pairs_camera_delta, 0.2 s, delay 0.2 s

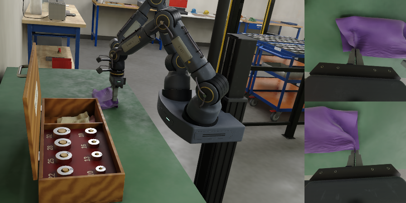R -214 -86 1726, -12 92 37, -29 -39 88, 2. L -187 -16 1559, -13 92 36, -29 -39 87, 2. Base. Camera 616, 12 -92 -37

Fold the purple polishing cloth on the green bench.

R: position x=+1 y=+7 z=+3 rotation rx=+0.0 ry=+0.1 rz=+0.1 grip=+1 | L: position x=+0 y=+8 z=+4 rotation rx=+0.0 ry=+0.1 rz=+0.0 grip=-2
